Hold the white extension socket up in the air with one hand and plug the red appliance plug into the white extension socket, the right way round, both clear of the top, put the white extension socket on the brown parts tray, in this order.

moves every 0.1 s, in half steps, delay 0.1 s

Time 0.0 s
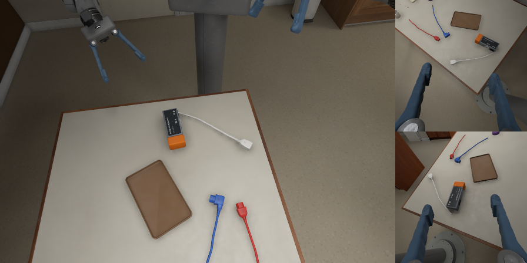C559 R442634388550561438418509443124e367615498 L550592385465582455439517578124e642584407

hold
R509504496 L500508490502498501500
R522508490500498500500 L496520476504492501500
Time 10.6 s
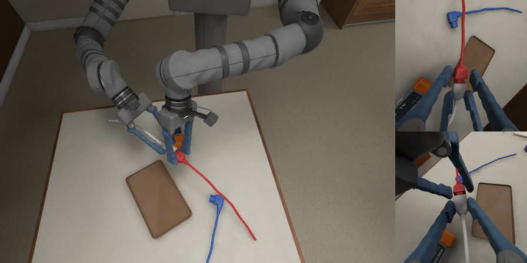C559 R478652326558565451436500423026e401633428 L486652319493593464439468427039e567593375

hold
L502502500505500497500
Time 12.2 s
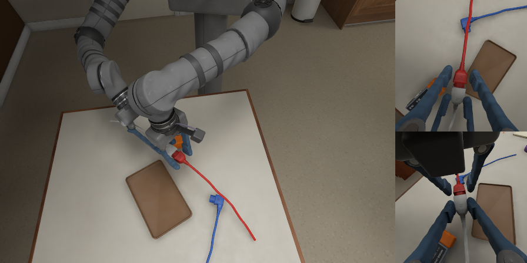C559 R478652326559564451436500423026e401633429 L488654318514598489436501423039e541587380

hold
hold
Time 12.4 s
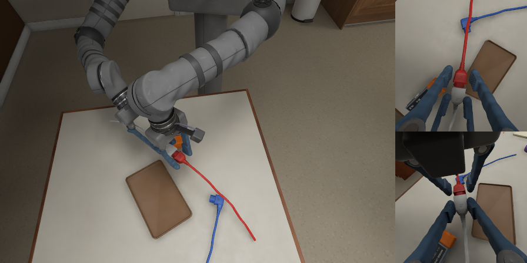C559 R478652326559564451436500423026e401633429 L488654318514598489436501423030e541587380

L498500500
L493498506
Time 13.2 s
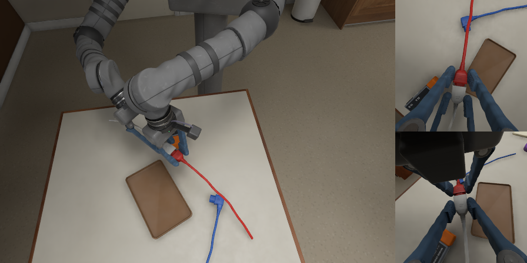C559 R477652326558565451436500424026e400633429 L486653319515598488437500422027e540587381

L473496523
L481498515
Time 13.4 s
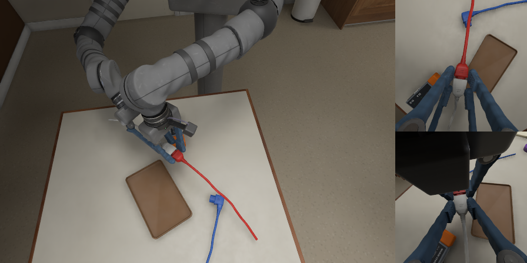C559 R477652326559564451436500423026e401633429 L483653321514598489437500423030e539586381

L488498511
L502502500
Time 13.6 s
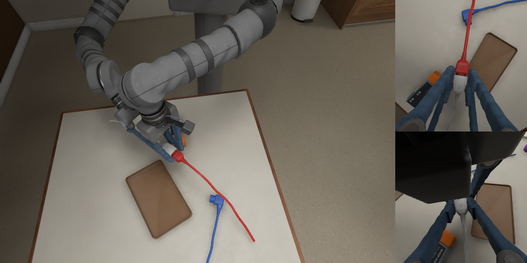C559 R477652326559564451436500423026e401633429 L482653322514598489437500423030e538586381

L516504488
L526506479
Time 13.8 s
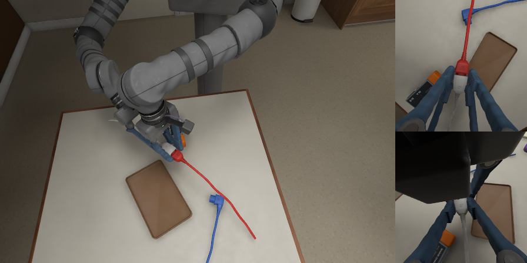C559 R477652326559564451436500423026e401633429 L482653322514598489437500423029e538586381

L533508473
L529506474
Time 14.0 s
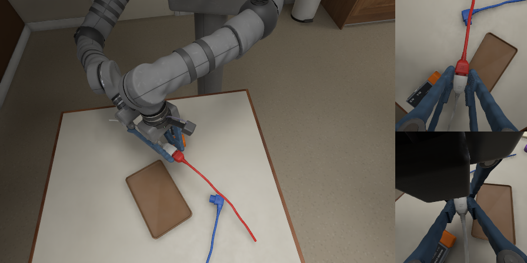C559 R478652326559564451435500424026e401633428 L483653322514598489436500423029e539586381

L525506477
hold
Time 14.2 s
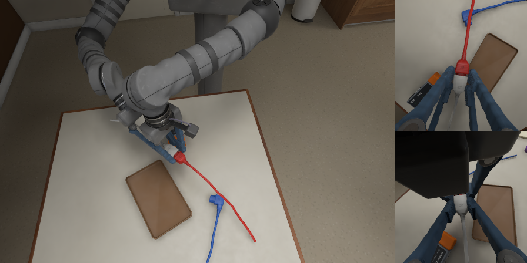C559 R479652325559564450436500424026e402633428 L484653321513599490436501423029e540586381

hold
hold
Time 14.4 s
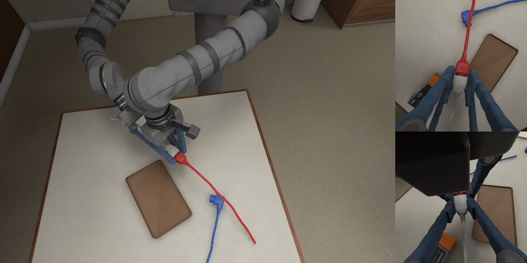C559 R479652325559564450436500423026e402633428 L484653321512599491436501423029e540586381

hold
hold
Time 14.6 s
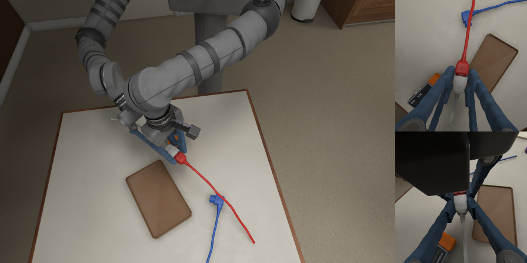C559 R479652325559564450436500423025e402633428 L485653320513599491436501423029e540586381

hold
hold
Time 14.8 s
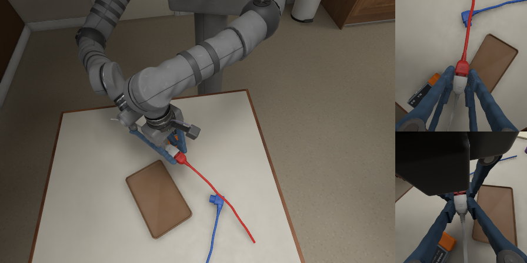C559 R479652325559564450436500423025e402633428 L485653320513599491436501423029e540586381

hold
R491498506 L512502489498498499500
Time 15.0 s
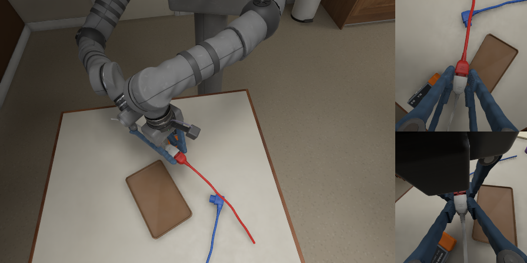C559 R479652325559564450436500423025e402633428 L485653320513599491436501423029e540586381

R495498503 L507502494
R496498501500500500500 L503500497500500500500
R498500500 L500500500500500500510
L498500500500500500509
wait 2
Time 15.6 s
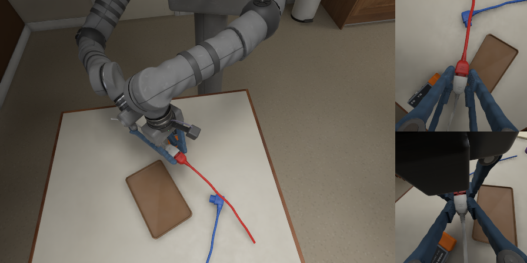C559 R479652325559564450436500423025e403633428 L485653320512599491436501423029e540586381

R500500500
hold
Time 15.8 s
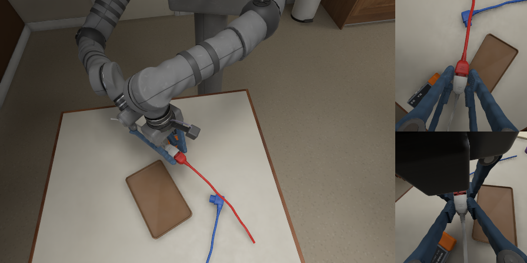C559 R479652325559564450436500423025e402633428 L484653321513599491436501423038e540587381

L502500500
L510500491498500500500
L519502483
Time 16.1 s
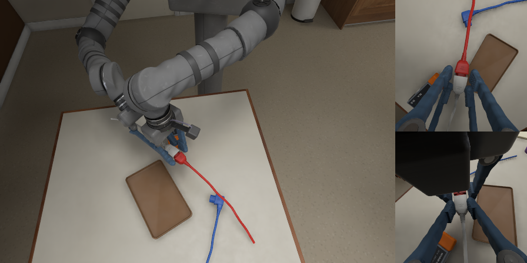C559 R479652325559564450436500423025e402633428 L484653321513599491436501423038e540587381

L525504477497500503500
L525506477
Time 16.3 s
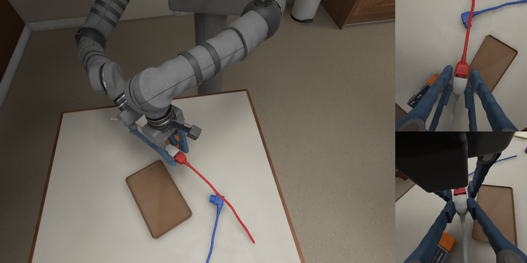C559 R479652325559564450436500423025e402633428 L486653319513599490436500423038e541587380

L519504485
L512502491498500500500
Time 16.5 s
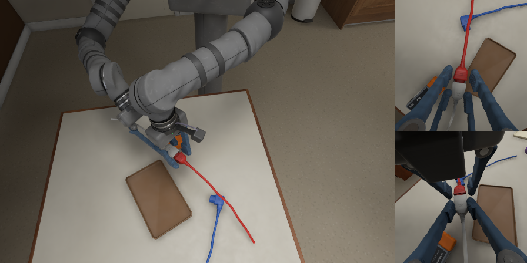C559 R479652325559564450436500423025e402633428 L488654318512599489436499423038e543587380

L503500497
L501500498498500500462
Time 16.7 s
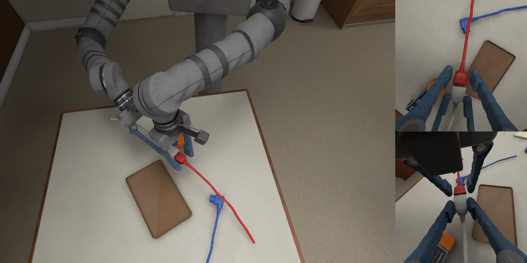C559 R479652325559564450436500423025e402633428 L489654317511599489436499423038e544587379

hold
L500500500
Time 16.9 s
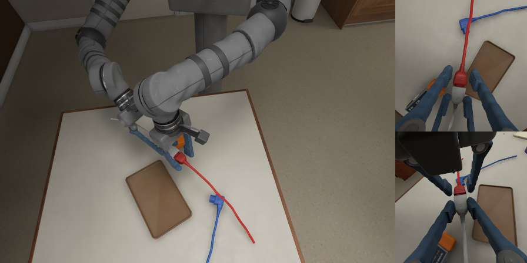C559 R479652325559564450436500423025e402633428 L489654317511599488436498423038e545587379

hold
hold
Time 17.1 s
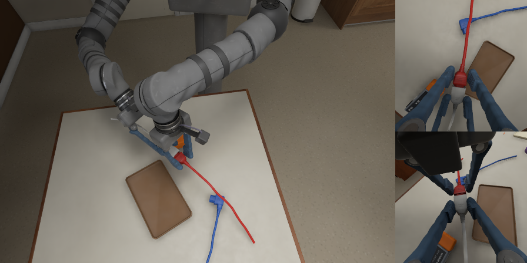C559 R479652325559564450436500423025e402633428 L489654316511599488436498423027e545587379

hold
hold
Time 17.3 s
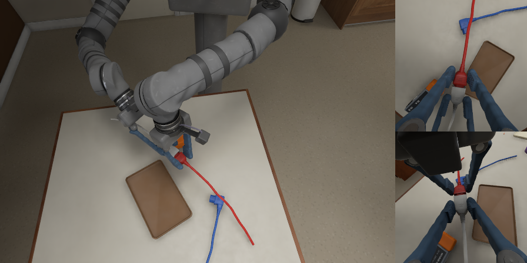C559 R479652325559564450436500423025e402633428 L489654317511599488436498423026e545587379

hold
hold
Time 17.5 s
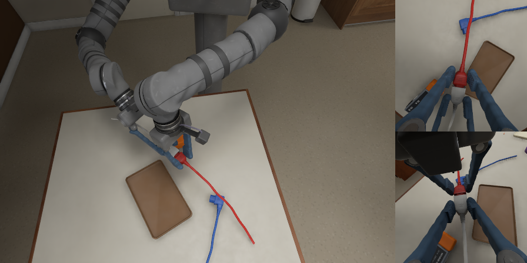C559 R479652325559564450436500423025e402633428 L489654317511599488436498423026e545587379

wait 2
L493498506
L488496511
L481494517
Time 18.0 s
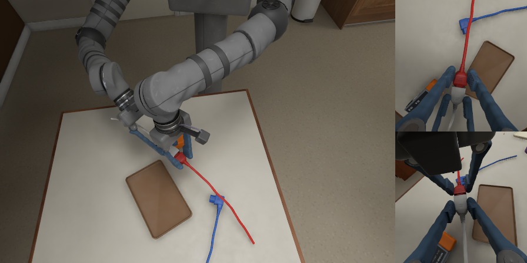C559 R479652325559564450436500423025e402633428 L489654317511599488436498423026e545587379

L476494520
L473494523
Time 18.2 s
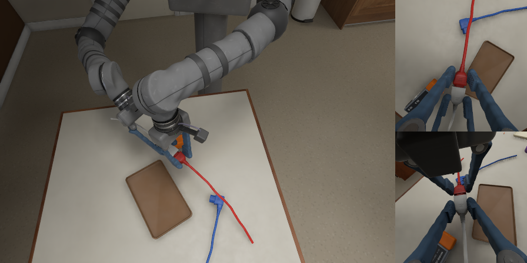C559 R479652325559564451436500423025e402633428 L488654317512598487436498423026e545587379

L470492528
L466492531
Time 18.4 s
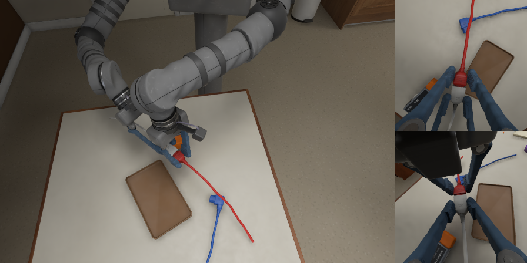C559 R478652326559564451436500423025e402633428 L488654318513598487437498423026e544587379

L464492531
L466494531
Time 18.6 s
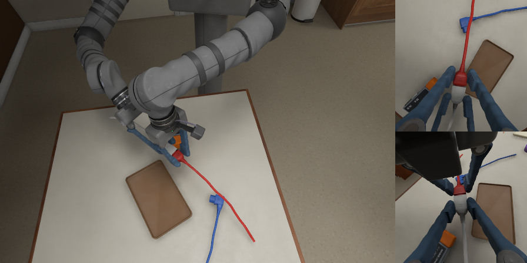C559 R477652326559564451436500423025e401633429 L487653318513598486437497422026e544586379

hold
hold
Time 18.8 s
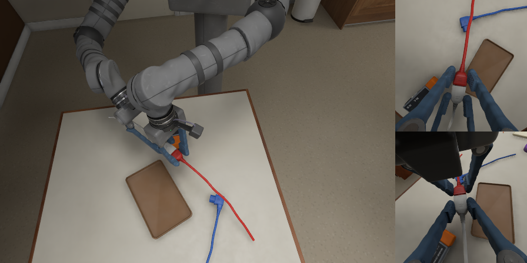C559 R477652326559564451436500423025e401633429 L486653319513598486437498422026e543586379

hold
hold
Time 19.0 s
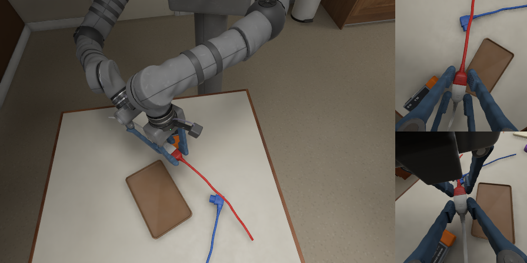C559 R477652326559564451436500423025e401633429 L486653319513598486437497422026e543586379

hold
L489498513
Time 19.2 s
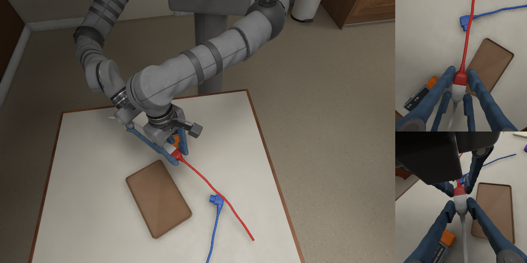C559 R477652326559564451436500423025e401633429 L486653319513598486437497422026e543586379

L500502502
L512504491
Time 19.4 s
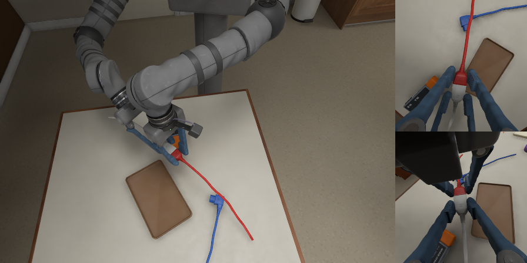C559 R477652326559564451436500423025e401633429 L486653319513598486437498423026e543586379

L517506486
L516504488502502501500
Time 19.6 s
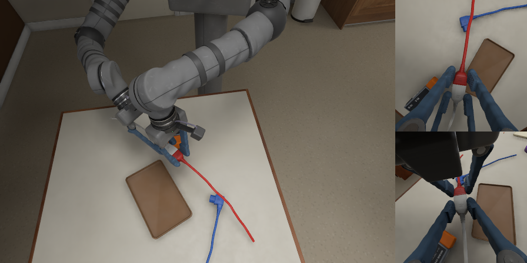C559 R478652325559564451436500423025e401633428 L487653318512599488436498423026e544587379

hold
hold
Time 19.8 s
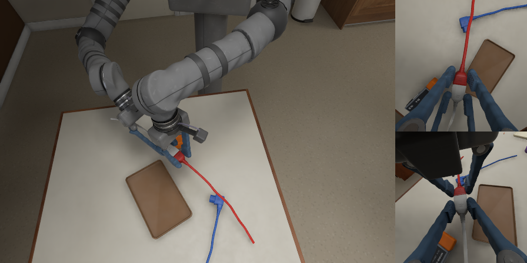C559 R479652325559564450436500424025e402633428 L488654317511599488436498423026e544587379

hold
hold
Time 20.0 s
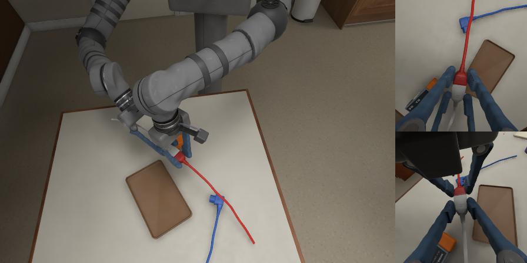C559 R479652325559564450435500424025e403633428 L488654317511599488436498423026e545587379

hold
L505502497500500500522
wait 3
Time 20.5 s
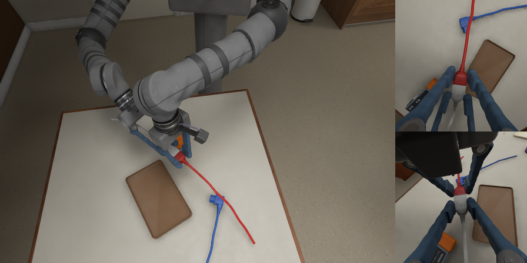C559 R480652325559564450436500424025e403634428 L488654317511599488436498423026e545587379

L503500497
hold
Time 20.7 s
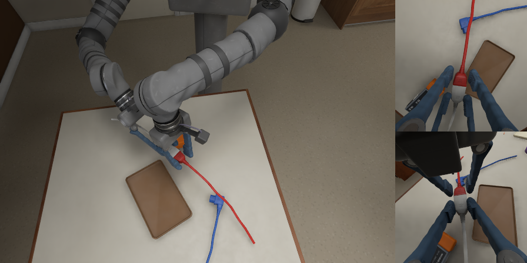C559 R479652325559564450436500423025e403633428 L489654317511599488436498423045e545587379

hold
hold
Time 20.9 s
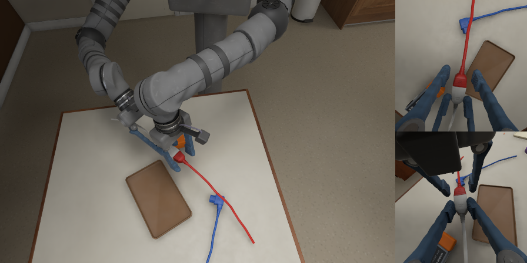C559 R479652325559564450436500423025e402633428 L489654317511599488436498423048e545587379

L503494497500500500504
L508482492
L519464483500502500511
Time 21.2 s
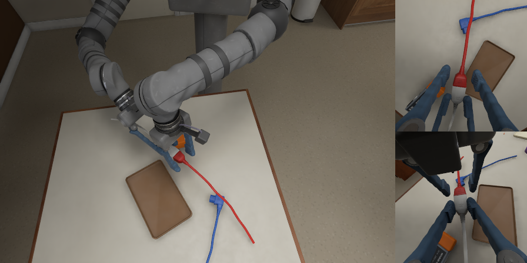C559 R479652325559564450436500423025e402633428 L489654317511599488436498423048e545587379

L530446472
R496504493500504500500 L542440463498508500500
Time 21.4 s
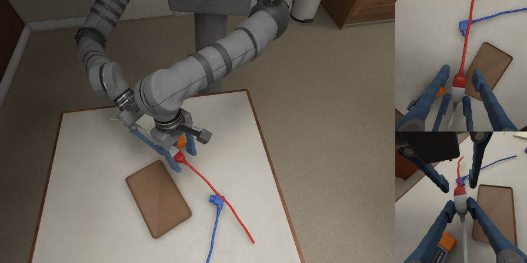C559 R479652325559564450436500423025e402633428 L490651315511599488435498424058e545586379

R487512481500510498500e509514504 L551442455496512501500
R474526461498520499500 L549454457494516501500
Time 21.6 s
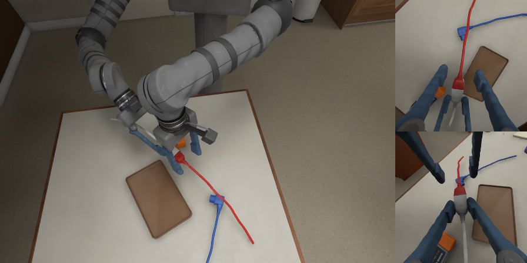C559 R479652324559564450435500424025e402633428 L494646312511599488434498425059e546583379

R459540442495532497500 L540468463494514499500
R447556427495540497500 L527480477496510499500
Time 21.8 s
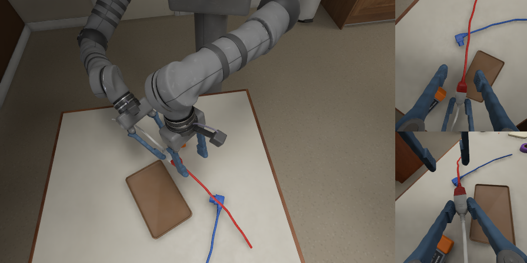C559 R477654321556563447431500427025e403635428 L498642309510598486431496428059e549581378

R439572418495544495500 L515490486
R442590422495538497500
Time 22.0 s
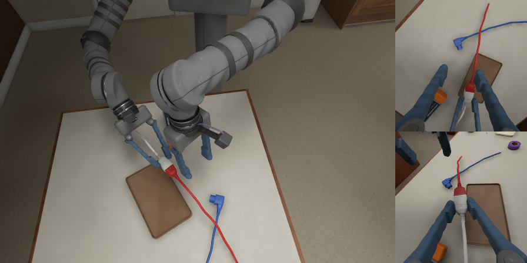C559 R473659315551562440424500435025e405637428 L500641307510598484429496430059e552579377

R450608432495526497500 L503498497
R463612449
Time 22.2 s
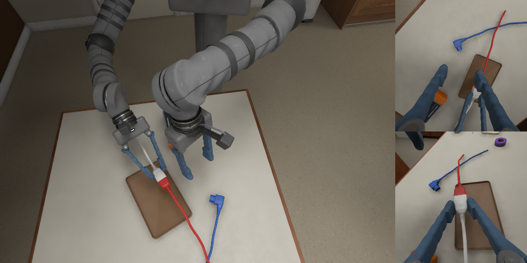C559 R468666309545561435418501443025e408640428 L500640306510598484429496430059e552579377

R473602465498508500500
R485580479
